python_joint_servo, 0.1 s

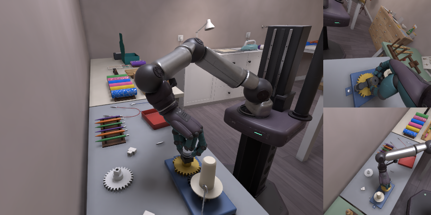R joints 38 60 73 71 -19 88 -94, 545 56 90, 0 -1 -100, -47 88 -1, 33, tips 16 22 124, 24 71 126, 7 71 125, -10 40 61, -22 39 56. Torso joints 532. Camera 858 360 435, -53 -73 -43, -81 59 -1
arm.servo_j([0.672, 1.039, 1.271, 1.231, -0.337, 1.540, -1.639])
arm.gripper.move(0.033)
arm.move_thumb(0.016, 0.022, 0.124)
arm.move_index(0.024, 0.071, 0.126)
arm.move_middle(0.007, 0.071, 0.125)
arm.move_ring(-0.010, 0.040, 0.061)
arm.move_little(-0.022, 0.039, 0.056)
torso.move(0.532)

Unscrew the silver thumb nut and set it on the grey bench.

arm.servo_j([0.862, 0.875, 1.238, 1.505, -0.217, 1.072, -1.224])
arm.gripper.move(0.032)
arm.move_thumb(0.016, 0.024, 0.124)
arm.move_index(0.024, 0.070, 0.126)
arm.move_ring(-0.010, 0.040, 0.063)
